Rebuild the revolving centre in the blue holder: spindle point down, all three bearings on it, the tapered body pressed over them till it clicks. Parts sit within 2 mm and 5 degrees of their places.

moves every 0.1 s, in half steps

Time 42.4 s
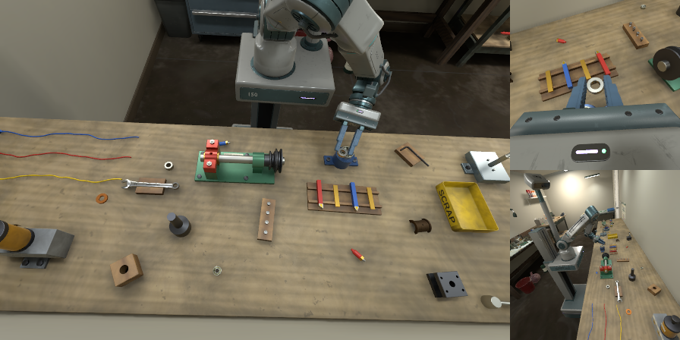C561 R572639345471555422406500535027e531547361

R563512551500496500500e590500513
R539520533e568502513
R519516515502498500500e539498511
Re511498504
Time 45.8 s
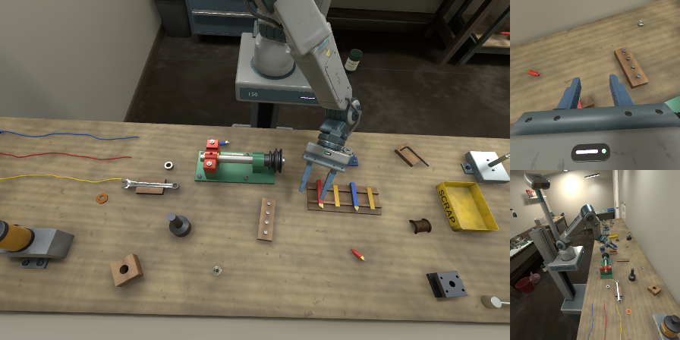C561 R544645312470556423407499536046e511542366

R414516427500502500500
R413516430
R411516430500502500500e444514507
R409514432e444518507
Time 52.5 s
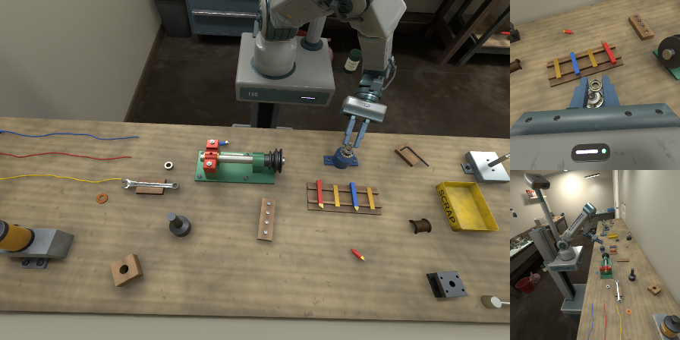C561 R579640352473556422405499532021e543542366

R517514515
hold
hold
hold
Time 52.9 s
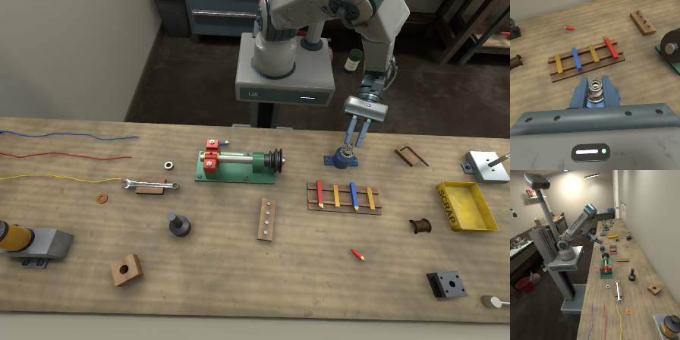C561 R581642353473556422405500532021e547544366

hold
R500506498e498510492
R501510496
R501512496
R502512498
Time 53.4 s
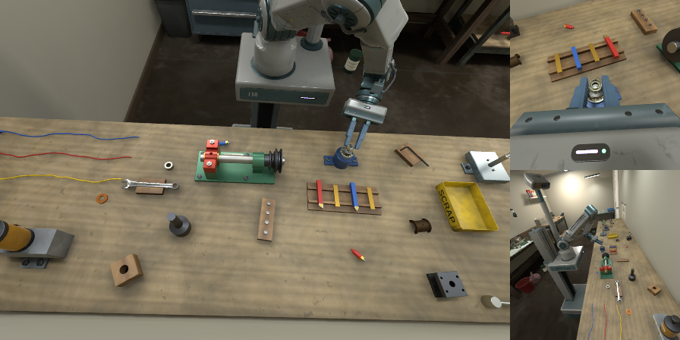C561 R581643353473556422405499532021e547546364

R500514500
R500512500
R500512500
hold
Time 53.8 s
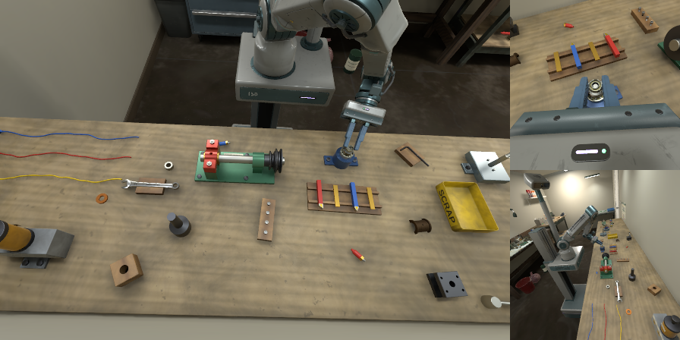C561 R581645353473556421405500532021e548548364

hold
hold
R500506500502500500511
hold
hold
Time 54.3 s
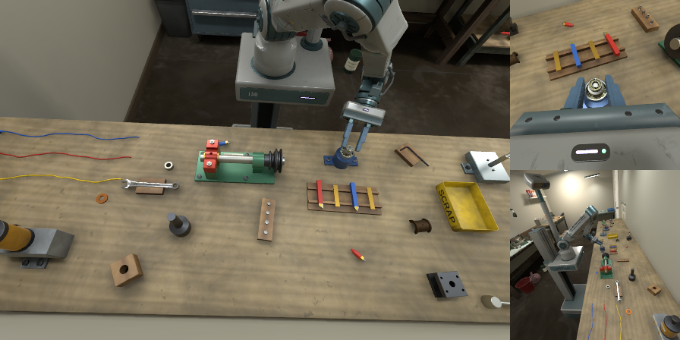C561 R581646353473556422405500532032e548548363

R498500500
R498498500505498497500
R500498500517498495500
R498498500531500490500e429474500
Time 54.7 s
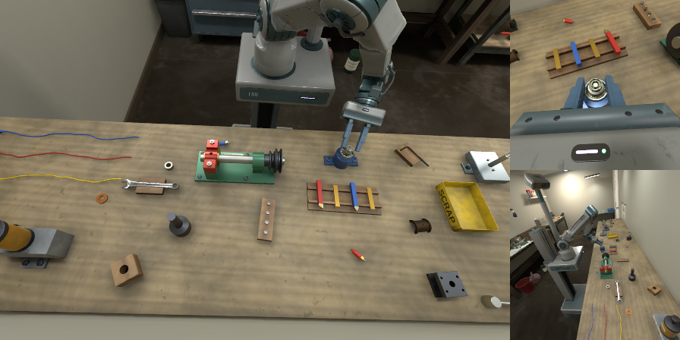C561 R581646353475561425405500532032e545546364

R498498500544502485500
R498498500552502484500
R498496502554500483500e384490503
R500496502555500481500
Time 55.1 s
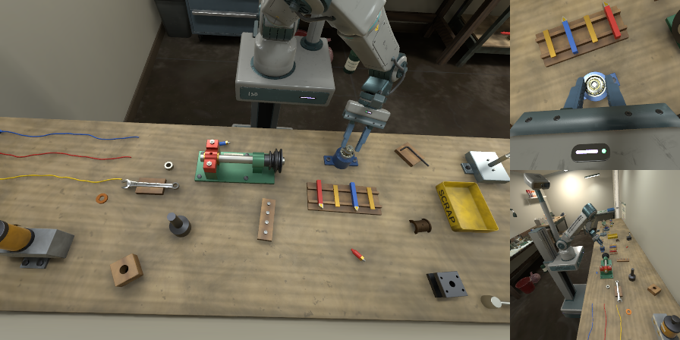C561 R581645353482585450405499532032e523542364

R500498502557500478500
R501498504553500481500e407542486
R501498504548500484500
R500500502540500486500
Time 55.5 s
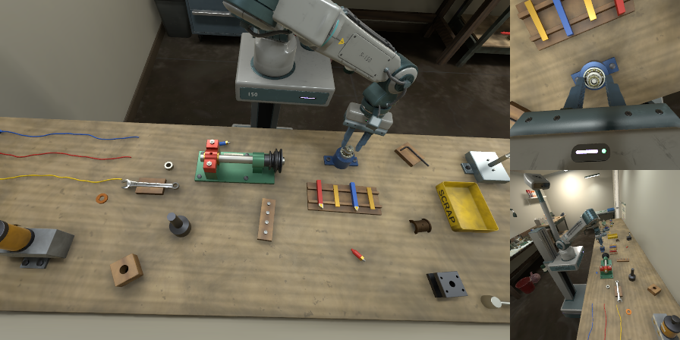C561 R581644354495599486405500532032e504549362

R500500502529500490500
R500500502517500495500
hold
R500502500502500500500
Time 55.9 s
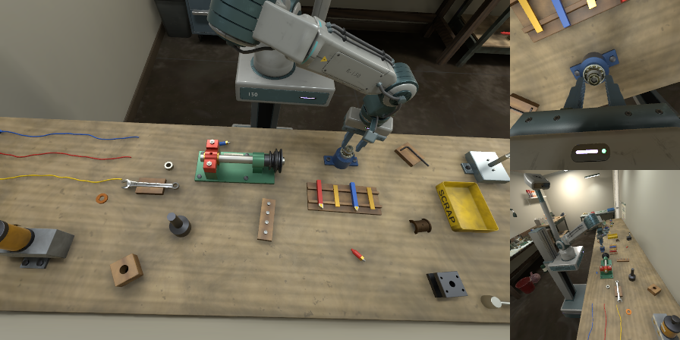C561 R581644354500600501405500532032e499554361

hold
hold
R502500500500500500480
hold
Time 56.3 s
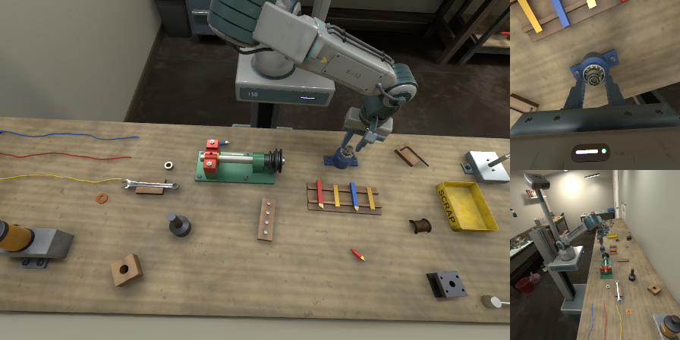C561 R582644354500600501405500532030e499555360

R502506500
R500514500
R500518500
R500520500
